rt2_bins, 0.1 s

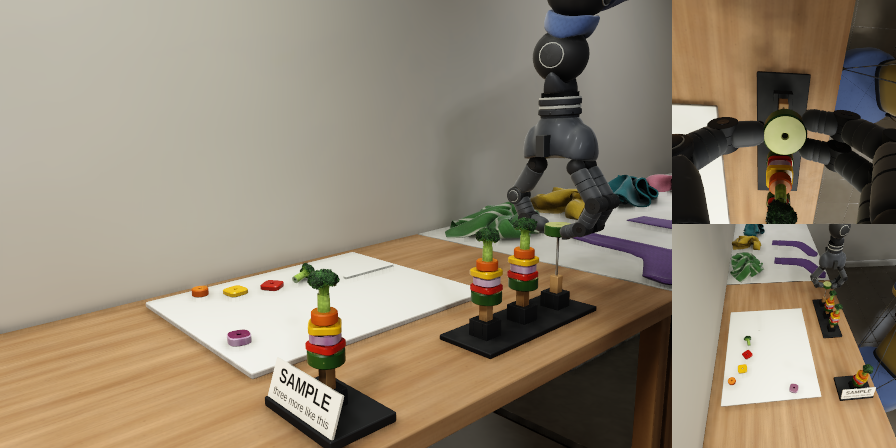R 487 -296 124, -3 1 -100, -94 35 3, 31, tips 0 -28 157, 15 25 159, -15 25 159. Camera 291 642 349, 52 -82 -21, -85 -53 -4

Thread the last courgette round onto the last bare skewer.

0 128 128 120 128 128 128 228 128 128 128 128 128 128 128 128 128
